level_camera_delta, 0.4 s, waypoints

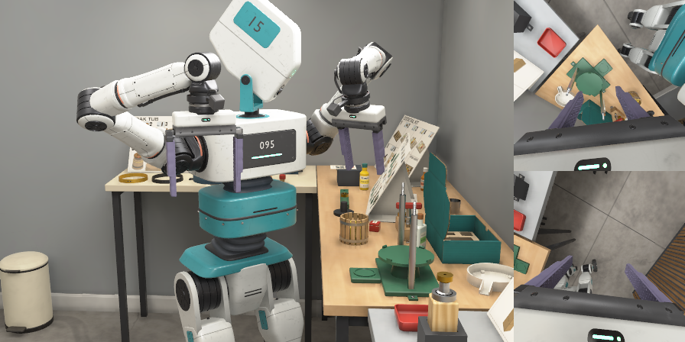R -115 328 1289, -1 100 0, -97 -1 -25, 128. L 273 341 1548, 18 96 23, -78 0 62, 78. Base. Camera 679, 0 22 98, 100 1 0

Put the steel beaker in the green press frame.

R499500500500500500500 L500500500500500500500 B500500579
